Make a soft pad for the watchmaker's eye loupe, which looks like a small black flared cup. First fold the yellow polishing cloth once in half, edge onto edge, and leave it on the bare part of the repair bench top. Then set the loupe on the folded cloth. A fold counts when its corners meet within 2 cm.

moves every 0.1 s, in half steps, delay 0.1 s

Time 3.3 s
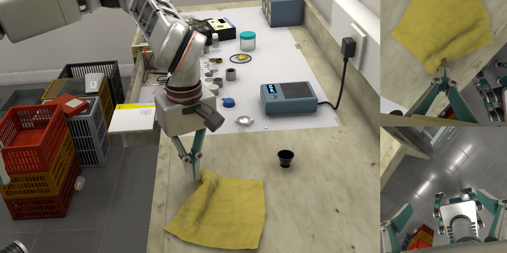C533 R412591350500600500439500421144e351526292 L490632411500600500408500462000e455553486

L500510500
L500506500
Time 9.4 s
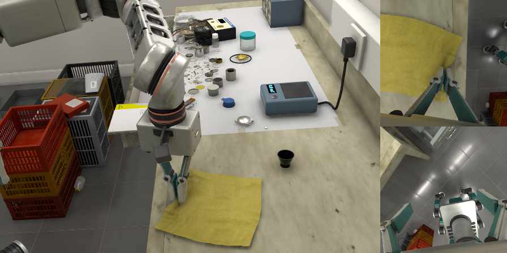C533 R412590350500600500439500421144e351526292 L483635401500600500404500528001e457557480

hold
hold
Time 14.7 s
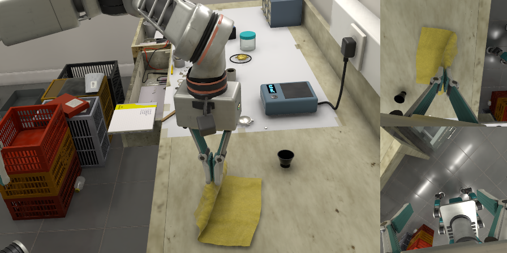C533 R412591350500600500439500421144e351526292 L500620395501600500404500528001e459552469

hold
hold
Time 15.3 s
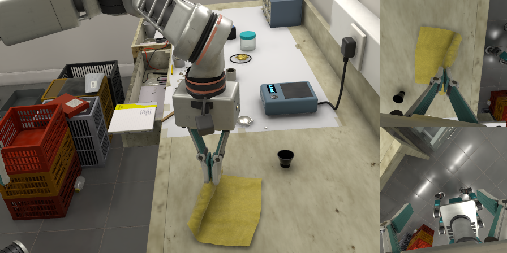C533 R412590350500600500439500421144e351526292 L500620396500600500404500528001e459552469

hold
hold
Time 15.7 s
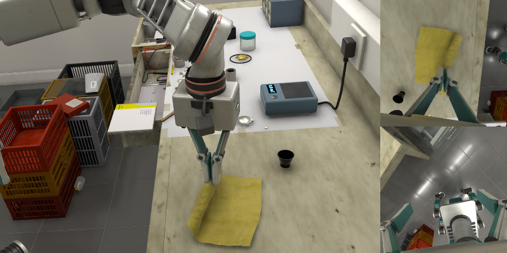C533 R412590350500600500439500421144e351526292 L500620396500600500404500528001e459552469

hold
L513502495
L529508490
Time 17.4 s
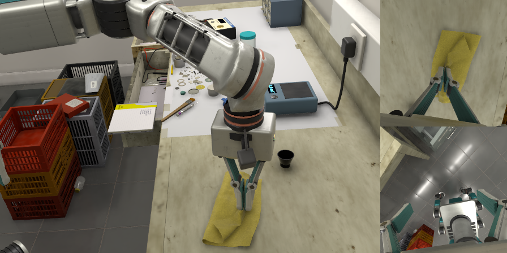C533 R412590350500600500439500421144e351526292 L514633391500600500404500528001e461559456

L504500500500500500511
L508500498500500500522
L511500496
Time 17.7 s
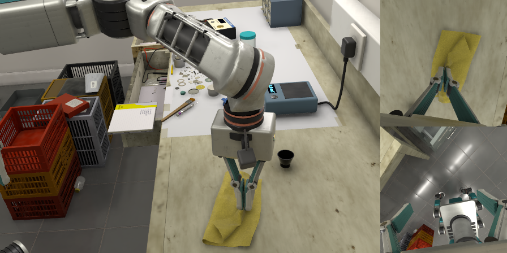C533 R412590350500600500439500421144e351526292 L514633391500600500404500528001e461559456

L518500494
L524500493
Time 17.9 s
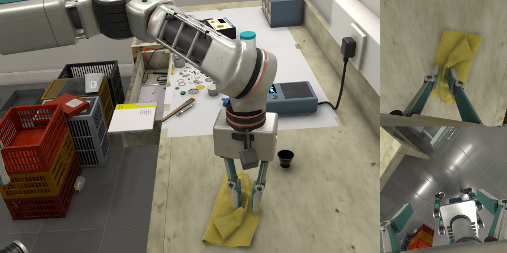C533 R412590350500600500439500421144e351526292 L515633391500600500404500528023e461559455

L528500493
L530496492
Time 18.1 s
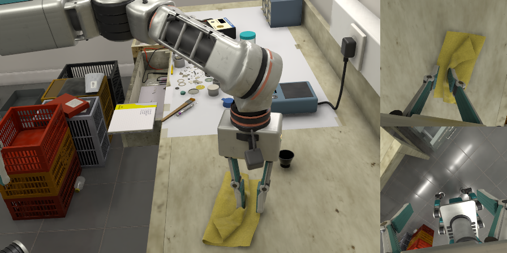C533 R412590350500600500439500421144e351526292 L517633390500600500404500528024e461560452

L525490492500500500500
L518478494
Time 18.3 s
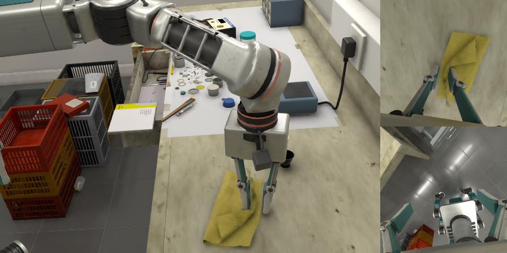C533 R412591350500600500439500421144e351526292 L520633390500600500404500528024e461561449

L510468497
L506452499
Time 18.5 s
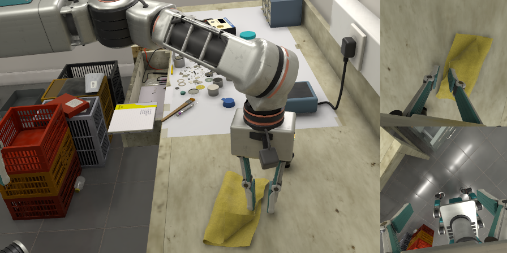C533 R412591350500600500439500421144e351526292 L522632389499600500404499528024e460560446

L503444498
L502448499
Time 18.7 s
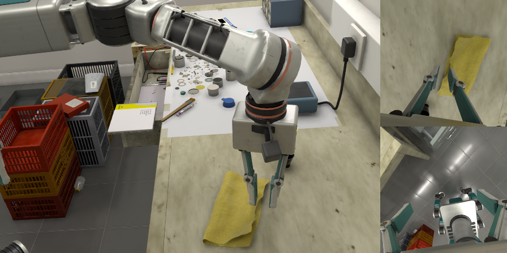C533 R412590350500600500439500421144e351526292 L523628389500600500404500528024e460559446

L502460499
L503476501
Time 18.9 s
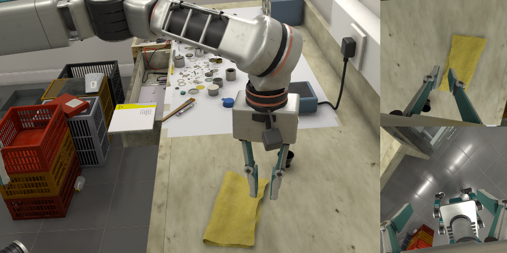C533 R412590350500600500439500421144e351526292 L523623389500600500404500528024e460556445

hold
hold
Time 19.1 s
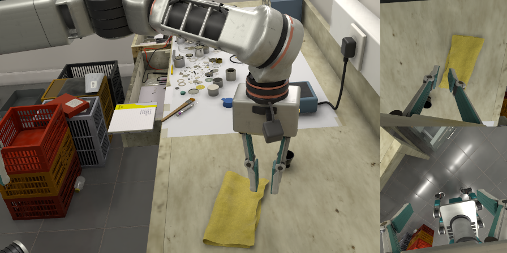C533 R412590350500600500439500421144e351526292 L523620389500600500404500528024e460555445

hold
L502500508500488500503
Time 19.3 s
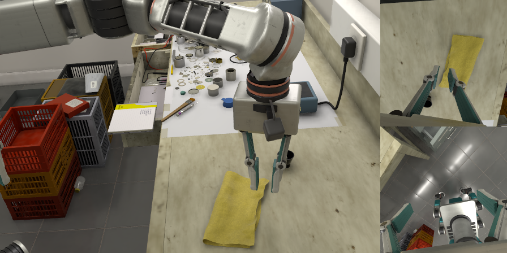C533 R412591350500600500439500421144e351526292 L523620389500600500404500528024e460555445

L507500517500472500509e501490509
L515498530500452500500
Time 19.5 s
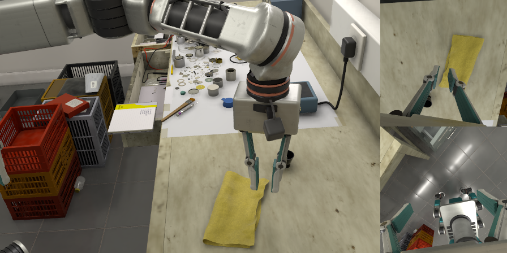C533 R412590350500600500439500421144e351526292 L523620389500600500403500526024e460555445

L520496539500438500507
L524496549500424500500
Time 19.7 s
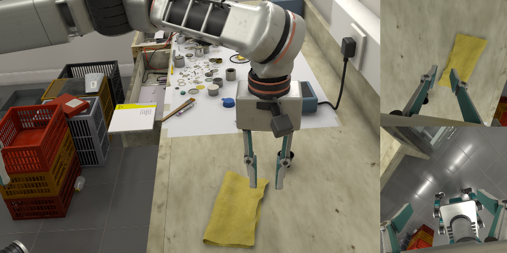C533 R412591350500600500439500421144e351526292 L524619392500600500401500513033e460554446

L528496556500414500508
L530494559500408500500
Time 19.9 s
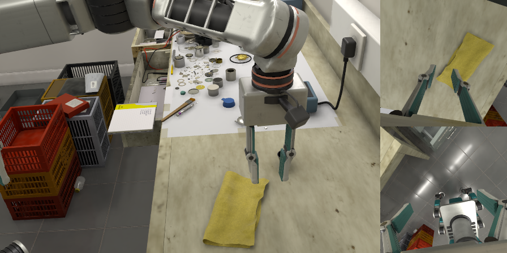C533 R412590350500600500439500421144e351526292 L526619396500600500400500490040e460553448

L530496559500406500507
L528496560500406500500e502488515
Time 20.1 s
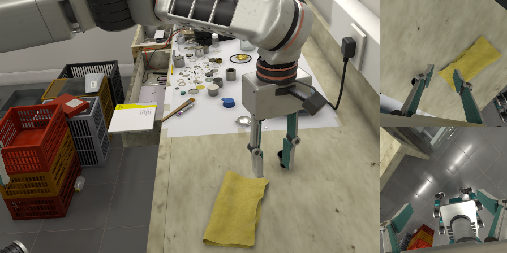C533 R412590350500600500439500421144e351526292 L529619401500600500407500462049e460553450

L527496558500408500507
L528498556500410500500
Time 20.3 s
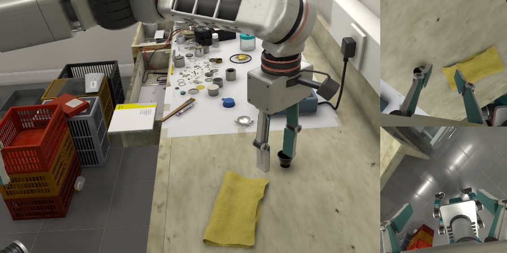C533 R412591350500600500439500421144e351526292 L532618406500600500422500437056e460552451

L526502552500418500500
L525512550500438500500
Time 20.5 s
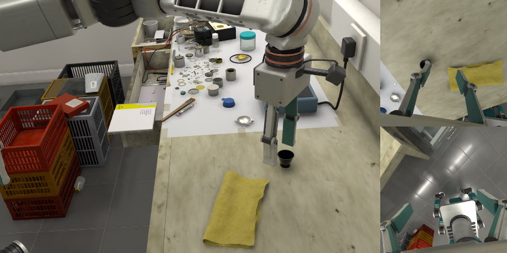C533 R412590350500600500439500421144e351526292 L534618412500600500443500418063e460551452

L524518549502460499500
L522522543502480499500
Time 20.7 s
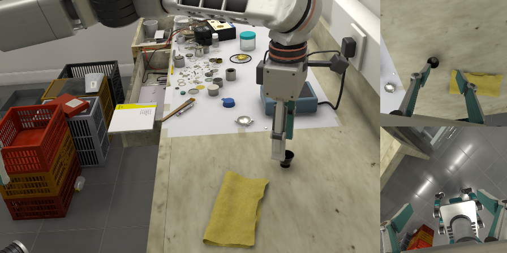C533 R412590350500600500439500421144e351526292 L536619416500600500463499407063e460552453

L519522533
L511516519
